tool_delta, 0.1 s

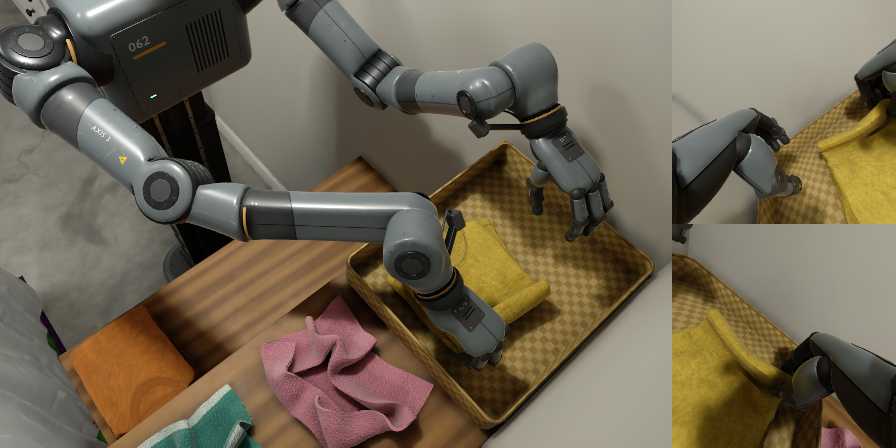R 223 766 237, 12 99 -2, 73 -11 -67, 3, tips 18 37 123, 24 56 125, 6 56 125, -13 49 121. L 349 685 402, 15 95 -27, -57 31 76, 50, tips 17 -14 124, 27 -80 125, 6 -80 125, -16 -80 121. Base. Camera 2010, 2 87 49, 100 -2 0

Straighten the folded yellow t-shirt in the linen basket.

R500500500500500500497t502522491i499486494m500493497r500500500 L509494504497502501501t500500500i500501500m500500500r500500500 B500500500
